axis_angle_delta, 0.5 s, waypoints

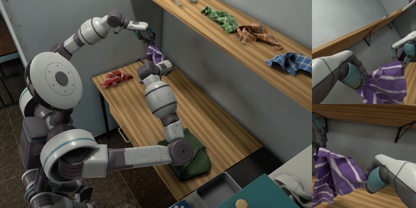R 738 119 1239, 28 42 -86, 96 -11 26, 0, tips 21 51 152, 29 68 154, 6 67 154. L 763 315 1343, 41 -29 -87, -70 51 -50, 0, tips 21 -51 152, 30 -70 154, 5 -71 154. Base. Camera 16 -878 2212, 40 58 -71, 84 -54 2

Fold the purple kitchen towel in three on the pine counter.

right position: 0.8 -1.9 6.5; rotation: -0.94 -0.30 -0.15 17.8; thumb: 0.5 2.7 -1.2; index: 0.0 -1.8 -0.8; middle: 0.0 -0.7 -0.3
left position: 0.0 0.1 0.1; rotation: -0.02 -1.00 0.02 0.1; thumb: 0.4 -2.4 -1.0; index: -0.1 1.8 -0.7; middle: 0.1 0.8 -0.4
